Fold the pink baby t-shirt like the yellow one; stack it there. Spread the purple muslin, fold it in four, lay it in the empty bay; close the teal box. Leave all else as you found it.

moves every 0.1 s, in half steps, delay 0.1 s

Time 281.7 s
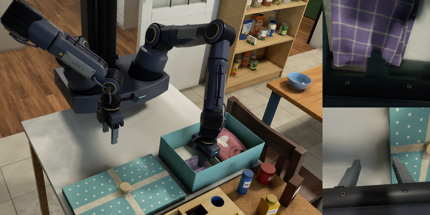C536 R473702476499600500553501415060e409600480 L561735481500600500442500582000e565620536

L491502507
L493500507
L493502507
L491502507
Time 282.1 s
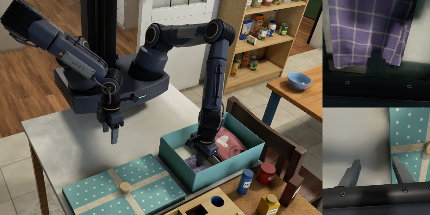C536 R473702476499600500553501415060e409600480 L559736482500600500442500582000e564620536

L491500507
hold
hold
hold
R501498496 L499490504
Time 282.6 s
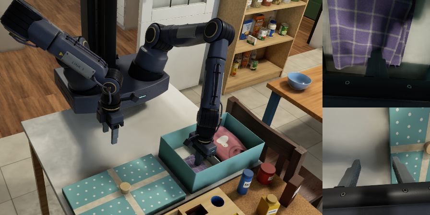C536 R473702476499600500553501415060e409600480 L558736483500600500442500582000e564619536

R505498491 L499478504
R506498487 L500470502
R508496487 L500466500
R510496483 L500460502
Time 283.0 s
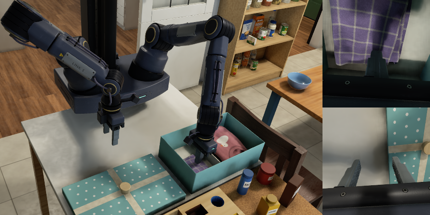C536 R474702473499600500553501415060e409601479 L558731483500600500442500582000e564616538

R510498483 L501458504
R511498478 L501456506
R511500478500498500500 L501454508500498500500
R511500476 L501450510500488500500
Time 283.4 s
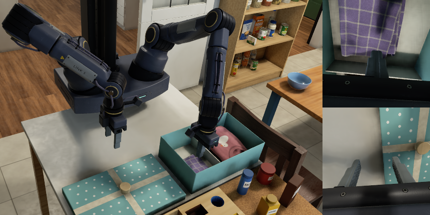C536 R477702469499600500553501415060e411603477 L559722484500600500442500582000e563609542

R511500474498500500503 L504452514500478500500
R513502474 L504452518500472500500
R515502472 L505450522500470500500
R515502472500498500500 L506452528500472500500
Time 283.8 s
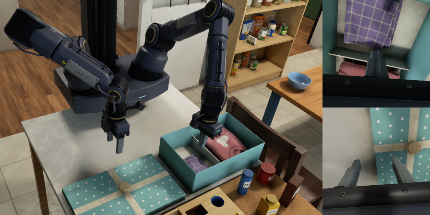C536 R479703463499600500553501415060e413605474 L559711486500600500429500571000e561601548

R515504472500498498503 L508456531500472500510
R515506472 L509458535500472500500
R515506472 L509458541500472500520
R513508472e512524482 L510464547500472500500
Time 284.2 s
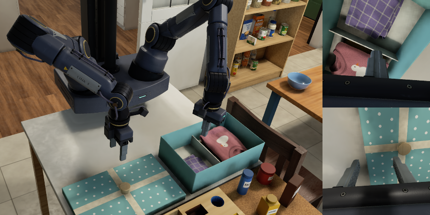C536 R482704456500600500554500416063e415609471 L561702493500600500416500554000e559594557

R513508472e512526482 L511468553500472500530
R513510474 L512472559500472500500
R513510476 L512476563500472500512
R511510478 L512482565502472500500
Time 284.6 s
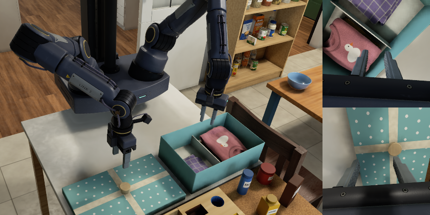C536 R485706450500600500554500416063e418613468 L564695505500600499406501535037e557587568

R511512478500498500500 L511484569502472500510
R509512479 L511488571500472500500
R508512483 L509492571500472500510
R508512485 L509496573500472502500
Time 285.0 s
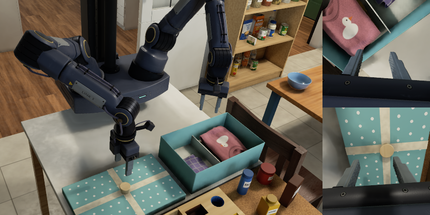C536 R488709445500600501555501416063e421617466 L566692520501600499401501514056e554581580

R506514487 L507500568500472500510
R506514487 L506502566500472500500
R505512489 L504504562500472500510
R503512494 L502506560502472500500
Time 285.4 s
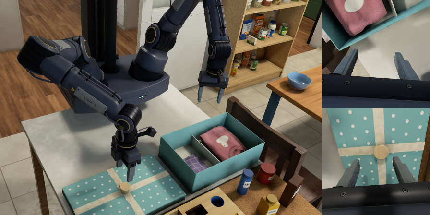C536 R489712442500600500555501416063e423620464 L568693534500600499400500492076e551578589

R501512494 L501506556502472500510
R501510494498498500500 L498508551500472500500
R502510498500498500503 L498508545500472500510
R502510500 L495508539500472500500
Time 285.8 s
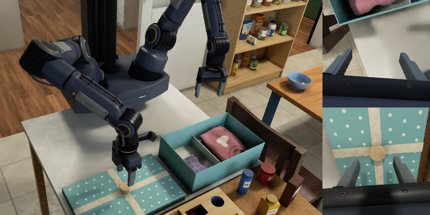C536 R490715440500600500556500417063e424622463 L568695546500600499404500471096e548577595

R500508500 L494506533500472500510
R500506500 L495506527500472500500
R500506500498500498503 L495506523500474500500
L496502513500484500500
